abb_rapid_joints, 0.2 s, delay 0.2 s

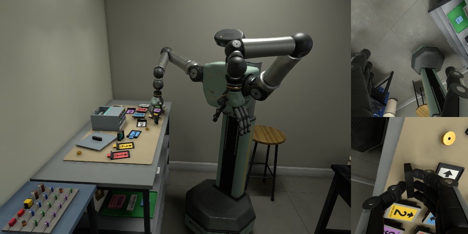R joints 8 108 -20 141 -68 -1 156, 313 -410 78, 7 -2 -100, 94 -32 7, 10, tips 0 -13 145, 23 14 147, 0 14 147, -23 14 147. L joints -24 142 34 100 -79 45 -139, 494 342 330, 0 0 -100, 0 -100 0, 126, tips 0 76 145, 23 -74 147, 0 -74 147, -23 -74 147. Torso joints 691. Base. Camera 1235 843 718, -61 -69 -39, -75 66 2
T_ROB_R: MoveAbsJ [8.4,108.1,-19.9,140.8,-67.5,-0.9,155.9], vmax, fine, tool0;
T_ROB_R: g_MoveTo 9.6;
T_ROB_R: Set_thumb [0.0,-13.4,144.7];
T_ROB_R: Set_index [23.0,13.8,146.5];
T_ROB_R: Set_middle [0.0,13.9,146.5];
T_ROB_R: Set_ring [-23.0,13.9,146.5];
T_ROB_L: MoveAbsJ [-23.8,141.8,34.4,99.9,-78.8,44.9,-138.8], vmax, fine, tool0;
T_ROB_L: g_MoveTo 126.1;
T_ROB_L: Set_thumb [0.0,75.7,144.9];
T_ROB_L: Set_index [23.0,-74.1,146.5];
T_ROB_L: Set_middle [0.0,-74.1,146.5];
T_ROB_L: Set_ring [-23.0,-74.1,146.5];
Set_torso [690.9];
Set_base [0.0,0.0,0.0];

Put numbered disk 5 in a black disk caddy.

T_ROB_R: MoveAbsJ [6.9,106.7,-20.0,140.7,-67.6,-3.3,155.9], vmax, fine, tool0;
T_ROB_R: g_MoveTo 0.0;
T_ROB_R: Set_thumb [0.0,-3.2,140.6];
T_ROB_R: Set_index [23.0,7.9,144.6];
T_ROB_R: Set_middle [0.0,8.8,144.7];
T_ROB_R: Set_ring [-23.0,7.9,144.6];
